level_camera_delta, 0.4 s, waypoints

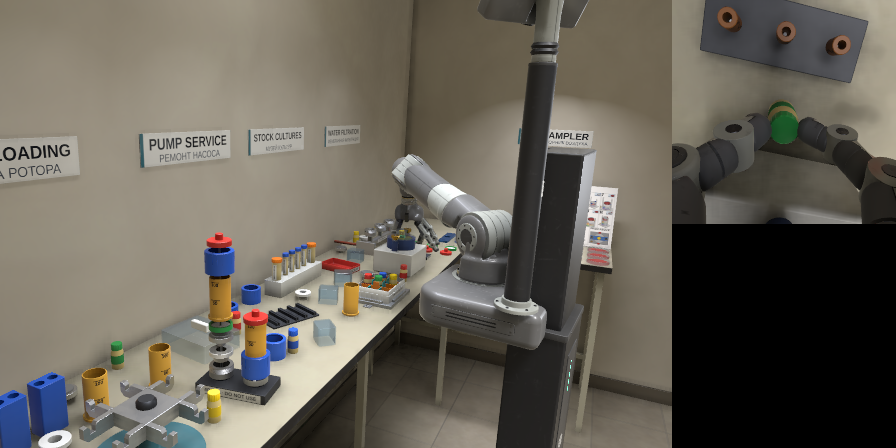R 311 523 2019, 10 98 19, 95 -4 -30, 19, tips 0 -22 175, 30 104 172, 0 20 178, -30 108 171. Base. Camera 595, 1 22 98, 100 -3 0

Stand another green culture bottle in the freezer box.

R494419497500499500485t500509496i500492504m500486495r500496502 B500500500
